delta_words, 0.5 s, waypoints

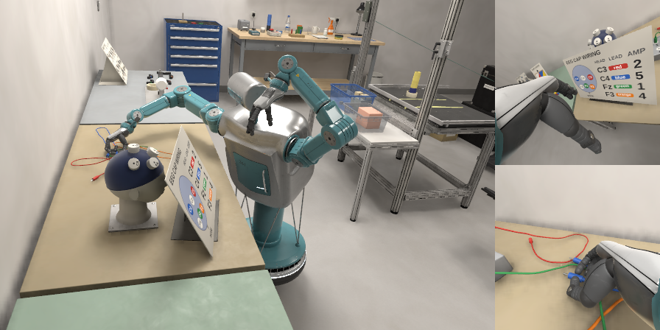R -539 790 1587, 25 72 -65, -93 0 -36, 2, tips 18 33 107, 18 56 109, 7 44 72. L 84 466 1240, 0 100 0, 63 0 77, 96, tips 15 12 123, 21 -106 124, 4 -106 125. Base. Camera 793, 4 45 89, 100 -8 0

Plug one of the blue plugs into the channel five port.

R left 3 up 9 close 1t500505497i501494497m500500494 L right 0 tipaway 0 B500500500
